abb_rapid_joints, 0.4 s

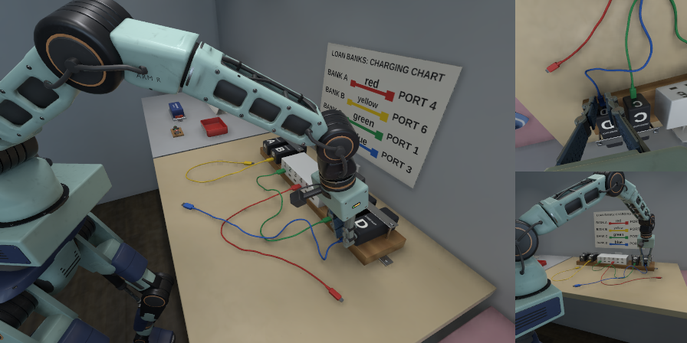R joints 11 57 19 66 -11 46 -24, 731 25 915, 24 13 -96, -47 88 0, 19. Torso joints 380. Base. Camera 573 -384 1368, -7 82 -56, 100 7 -3
MoveAbsJ [11.1,56.5,19.1,65.5,-10.8,45.8,-23.9], vmax, fine, tool0;
g_MoveTo 19.3;
Set_torso [380.0];
Set_base [0.0,0.0,0.0];

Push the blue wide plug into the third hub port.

MoveAbsJ [11.4,55.8,19.2,66.2,-10.7,45.9,-24.0], vmax, fine, tool0;
g_MoveTo 20.4;
Set_base [-0.1,-0.1,0.0];
